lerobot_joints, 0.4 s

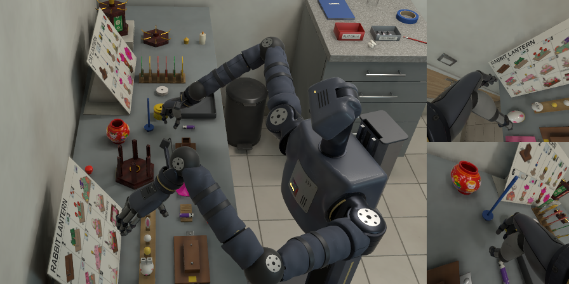R joints 51 113 -85 107 53 -34 81, 326 -655 39, 8 6 -99, 57 -82 0, 19, tips 15 23 124, 15 71 125, 6 43 74, -10 40 66, -21 39 60. L joints 99 13 -65 79 59 -101 57, 610 20 342, 0 0 -100, -100 0 0, 96, tips 15 12 123, 21 -106 124, 4 -106 125, -13 -107 122, -28 -104 102. Torso joints 630. Base. Camera 804 872 1429, -30 -67 -68, -93 35 6
{"right_j1.pos": 51.0, "right_j2.pos": 113.3, "right_j3.pos": -84.7, "right_j4.pos": 106.8, "right_j5.pos": 52.8, "right_j6.pos": -34.0, "right_j7.pos": 81.4, "right_grip.pos": 20, "right_thumb_x.pos": 14.9, "right_thumb_y.pos": 22.6, "right_thumb_z.pos": 124.2, "right_index_x.pos": 15.2, "right_index_y.pos": 70.6, "right_index_z.pos": 125.0, "right_middle_x.pos": 6.2, "right_middle_y.pos": 43.5, "right_middle_z.pos": 74.2, "right_ring_x.pos": -9.7, "right_ring_y.pos": 40.0, "right_ring_z.pos": 65.9, "right_little_x.pos": -21.3, "right_little_y.pos": 39.0, "right_little_z.pos": 59.9, "left_j1.pos": 98.9, "left_j2.pos": 13.1, "left_j3.pos": -64.7, "left_j4.pos": 79.3, "left_j5.pos": 59.2, "left_j6.pos": -101.1, "left_j7.pos": 57.0, "left_grip.pos": 100, "left_thumb_x.pos": 15.0, "left_thumb_y.pos": 12.0, "left_thumb_z.pos": 123.1, "left_index_x.pos": 21.1, "left_index_y.pos": -105.7, "left_index_z.pos": 124.2, "left_middle_x.pos": 4.0, "left_middle_y.pos": -106.2, "left_middle_z.pos": 125.3, "left_ring_x.pos": -12.6, "left_ring_y.pos": -106.9, "left_ring_z.pos": 121.5, "left_little_x.pos": -28.1, "left_little_y.pos": -104.4, "left_little_z.pos": 102.2, "t1.pos": 630.0, "forward.pos": 0.0, "left.pos": 0.0, "turn_left.pos": 0.0}

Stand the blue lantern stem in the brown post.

{"right_j1.pos": 52.1, "right_j2.pos": 110.6, "right_j3.pos": -86.7, "right_j4.pos": 96.7, "right_j5.pos": 63.5, "right_j6.pos": -21.4, "right_j7.pos": 80.7, "right_grip.pos": 20, "right_thumb_x.pos": 14.7, "right_thumb_y.pos": 22.7, "right_thumb_z.pos": 124.3, "right_index_x.pos": 14.9, "right_index_y.pos": 70.8, "right_index_z.pos": 125.0, "right_middle_x.pos": 6.2, "right_middle_y.pos": 43.5, "right_middle_z.pos": 74.2, "right_ring_x.pos": -9.7, "right_ring_y.pos": 40.0, "right_ring_z.pos": 65.9, "right_little_x.pos": -21.1, "right_little_y.pos": 39.0, "right_little_z.pos": 60.0, "left_j1.pos": 98.9, "left_j2.pos": 13.1, "left_j3.pos": -64.7, "left_j4.pos": 79.3, "left_j5.pos": 59.2, "left_j6.pos": -101.0, "left_j7.pos": 57.0, "left_grip.pos": 100, "left_thumb_x.pos": 15.0, "left_thumb_y.pos": 12.0, "left_thumb_z.pos": 123.1, "left_index_x.pos": 21.1, "left_index_y.pos": -105.6, "left_index_z.pos": 124.2, "left_middle_x.pos": 4.0, "left_middle_y.pos": -106.2, "left_middle_z.pos": 125.3, "left_ring_x.pos": -12.6, "left_ring_y.pos": -106.9, "left_ring_z.pos": 121.5, "left_little_x.pos": -28.1, "left_little_y.pos": -104.4, "left_little_z.pos": 102.2, "t1.pos": 630.0, "forward.pos": 0.0, "left.pos": 0.0, "turn_left.pos": 0.0}
